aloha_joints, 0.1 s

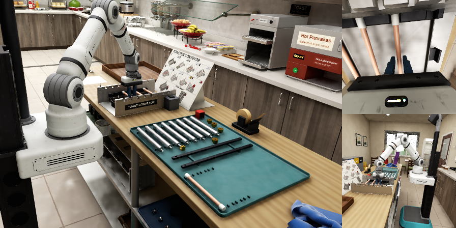R joints -41 45 93 0 42 126, 501 387 54, 0 0 -100, -100 -8 0, 21. Torso joints 582. Base. Camera -152 -1054 635, 50 77 -39, 85 -52 6
[-0.721, 0.790, 1.618, 0.000, 0.733, 2.207, 0.19, 0.582, 0.000, 0.000, 0.000]

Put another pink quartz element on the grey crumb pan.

[-0.721, 0.790, 1.618, 0.001, 0.733, 2.206, 0.24, 0.582, 0.000, 0.000, 0.000]
